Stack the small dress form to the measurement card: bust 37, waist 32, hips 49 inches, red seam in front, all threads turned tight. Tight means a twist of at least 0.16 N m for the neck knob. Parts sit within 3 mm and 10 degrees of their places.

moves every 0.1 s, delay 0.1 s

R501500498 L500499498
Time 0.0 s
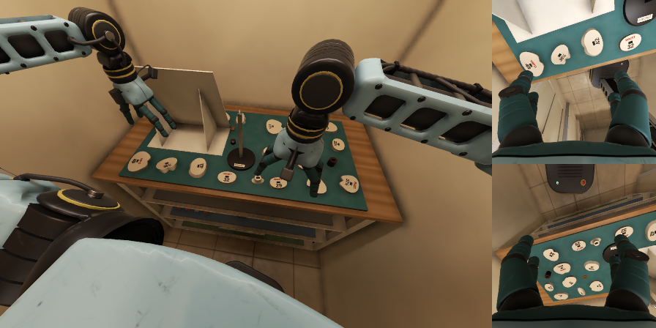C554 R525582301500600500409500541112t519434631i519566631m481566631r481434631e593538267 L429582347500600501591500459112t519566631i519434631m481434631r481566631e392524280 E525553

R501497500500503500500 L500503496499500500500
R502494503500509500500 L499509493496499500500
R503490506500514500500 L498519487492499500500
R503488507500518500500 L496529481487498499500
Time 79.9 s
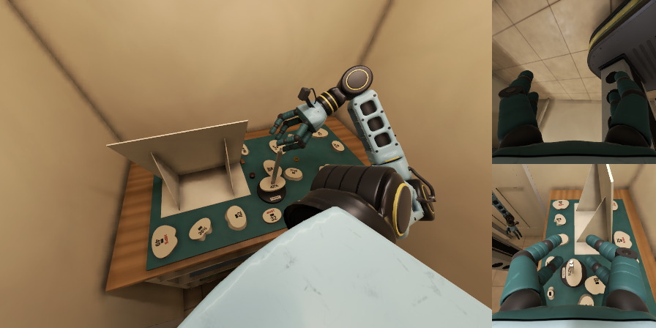C552 R526584341425562477471500596038t519473631i519527631m481527631r481473631e593591295 L475746156538590480507518598112t519566631i519434631m481434631r481566631e452620175 E454550

R514521509501513494500t500476500i500525500m500525500r500475500
R520525510502517492500m500517500
R525527511502519491500
R527527512501521490500
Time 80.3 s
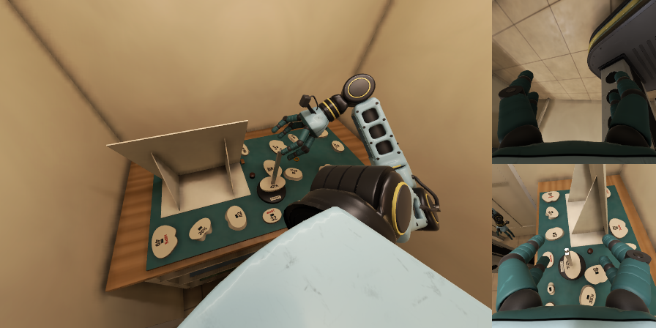C552 R532592344427568490487501599085t519449631i519550631m481550631r481450631e594593288 L475746156538590480507518598112t519566631i519434631m481434631r481566631e452620175 E454550

R527527512500522490500
R525526513500522489500
R521526513499522489500
R518525514499522489500e504497483
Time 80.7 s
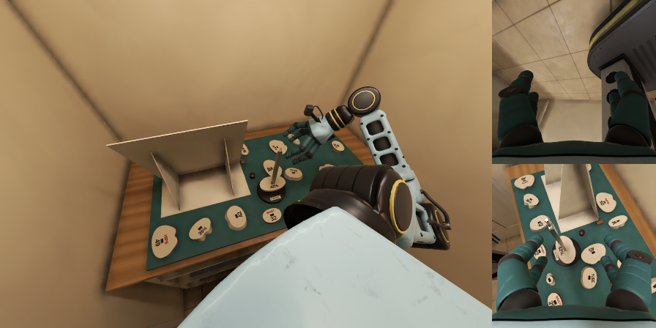C552 R540600349435575507511501599086t519449631i519551631m481551631r481448631e594594280 L475746156538590480507518598112t519566631i519434631m481434631r481566631e452620175 E454550

R513525514498522490500
R510524515498522490500
R506524516497522490500
R502524517497522490500
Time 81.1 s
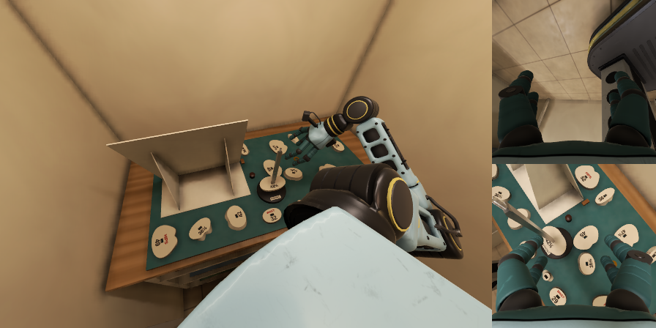C551 R544609354447582519535501594086t519449631i519551631m481551631r481448631e595593277 L475746156538590480507518598112t519566631i519434631m481434631r481566631e451620174 E454550

R498524517496522491500
R495525517496522491500
R491525518495522491500
R487525518495522491500
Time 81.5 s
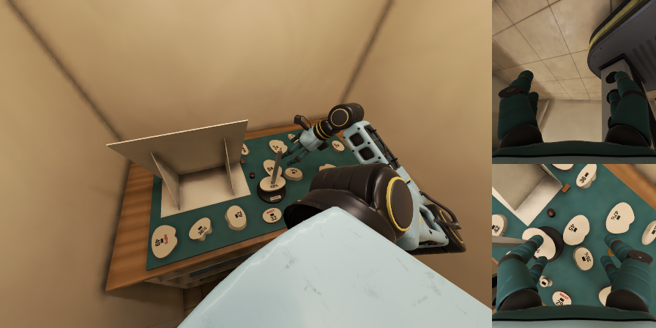C552 R544616359459588526554501584086t519449631i519551631m481551631r481448631e596592279 L475746156538590480507518598112t519566631i519434631m481434631r481566631e451620174 E454550

R483526519494522492500
R480526519493522493500
R477527519493522493500
R475528518492522494500
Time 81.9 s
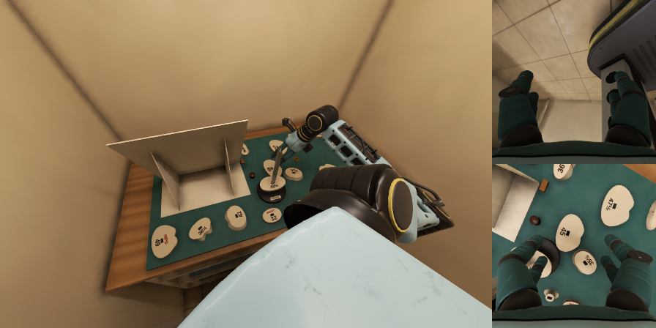C552 R538626366475593527575501566086t519449631i519551631m481551631r481448631e595591291 L475746156538590480507518598112t519566631i519434631m481434631r481566631e451620174 E454550

R476529516493520494500e490492542
R478528514493519495500
R484524510494515496500
R489519506496512497500
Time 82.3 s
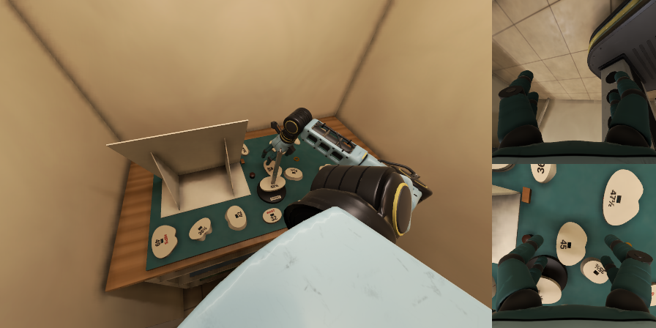C552 R532634371486596524587500550086t519449631i519551631m481551631r481448631e592589301 L475746156538590480507518598112t519566631i519434631m481434631r481566631e451620173 E454550

R495512503
R498506500499504500500
R499502499
hold
